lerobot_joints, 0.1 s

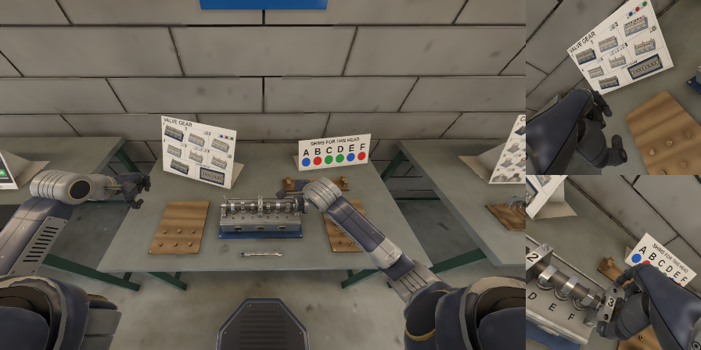R joints 51 38 -84 108 14 -80 43, 484 -134 165, 1 0 -100, 100 2 1, 42, tips 16 8 124, 15 86 126, 6 45 63, -10 43 56, -22 42 51. L joints 93 63 -82 106 60 -68 9, 447 403 242, 0 0 -100, -100 -1 0, 20, tips 17 -22 106, 17 -72 108, 6 -43 74, -10 -40 66, -22 -39 60. Torso joints 684. Base. Head 0 49. Camera 111 1 743, 66 0 -75, 0 -100 0
{"right_j1.pos": 50.6, "right_j2.pos": 37.5, "right_j3.pos": -83.6, "right_j4.pos": 107.6, "right_j5.pos": 14.1, "right_j6.pos": -79.9, "right_j7.pos": 42.6, "right_grip.pos": 44, "right_thumb_x.pos": 15.8, "right_thumb_y.pos": 8.1, "right_thumb_z.pos": 124.3, "right_index_x.pos": 15.5, "right_index_y.pos": 86.1, "right_index_z.pos": 125.6, "right_middle_x.pos": 6.4, "right_middle_y.pos": 44.9, "right_middle_z.pos": 62.7, "right_ring_x.pos": -9.9, "right_ring_y.pos": 43.2, "right_ring_z.pos": 55.6, "right_little_x.pos": -22.0, "right_little_y.pos": 41.9, "right_little_z.pos": 51.1, "left_j1.pos": 92.7, "left_j2.pos": 63.3, "left_j3.pos": -81.6, "left_j4.pos": 106.1, "left_j5.pos": 60.1, "left_j6.pos": -67.7, "left_j7.pos": 9.4, "left_grip.pos": 21, "left_thumb_x.pos": 17.2, "left_thumb_y.pos": -22.3, "left_thumb_z.pos": 106.1, "left_index_x.pos": 16.8, "left_index_y.pos": -71.8, "left_index_z.pos": 108.0, "left_middle_x.pos": 5.9, "left_middle_y.pos": -43.2, "left_middle_z.pos": 73.7, "left_ring_x.pos": -9.8, "left_ring_y.pos": -40.2, "left_ring_z.pos": 66.1, "left_little_x.pos": -21.7, "left_little_y.pos": -39.3, "left_little_z.pos": 59.5, "t1.pos": 684.2, "forward.pos": 0.0, "left.pos": 0.0, "turn_left.pos": 0.0, "pan.pos": 0.1, "tilt.pos": 48.8}

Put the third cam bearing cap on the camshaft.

{"right_j1.pos": 52.1, "right_j2.pos": 36.0, "right_j3.pos": -85.3, "right_j4.pos": 106.6, "right_j5.pos": 12.6, "right_j6.pos": -77.9, "right_j7.pos": 42.2, "right_grip.pos": 28, "right_thumb_x.pos": 16.6, "right_thumb_y.pos": 19.5, "right_thumb_z.pos": 124.3, "right_index_x.pos": 16.1, "right_index_y.pos": 74.2, "right_index_z.pos": 125.4, "right_middle_x.pos": 6.5, "right_middle_y.pos": 45.0, "right_middle_z.pos": 62.6, "right_ring_x.pos": -10.0, "right_ring_y.pos": 43.0, "right_ring_z.pos": 55.7, "right_little_x.pos": -21.3, "right_little_y.pos": 41.1, "right_little_z.pos": 52.0, "left_j1.pos": 92.7, "left_j2.pos": 63.3, "left_j3.pos": -81.6, "left_j4.pos": 106.1, "left_j5.pos": 60.1, "left_j6.pos": -67.7, "left_j7.pos": 9.4, "left_grip.pos": 22, "left_thumb_x.pos": 17.1, "left_thumb_y.pos": -22.3, "left_thumb_z.pos": 106.1, "left_index_x.pos": 16.8, "left_index_y.pos": -72.4, "left_index_z.pos": 108.0, "left_middle_x.pos": 5.7, "left_middle_y.pos": -43.2, "left_middle_z.pos": 73.5, "left_ring_x.pos": -9.8, "left_ring_y.pos": -40.0, "left_ring_z.pos": 65.8, "left_little_x.pos": -21.5, "left_little_y.pos": -39.4, "left_little_z.pos": 59.5, "t1.pos": 684.2, "forward.pos": 0.1, "left.pos": 0.0, "turn_left.pos": 0.0, "pan.pos": 0.0, "tilt.pos": 48.8}
